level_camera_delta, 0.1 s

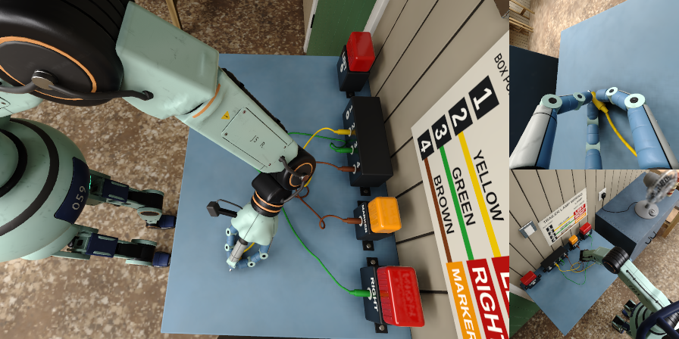R -38 614 48, -39 70 -60, 38 71 59, 9, tips 0 -12 143, 12 4 144, -12 4 144. Base. Camera 628, 0 92 39, 100 0 0

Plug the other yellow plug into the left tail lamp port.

R500501500500500500491t500500500i494499498m506499498 B500500500
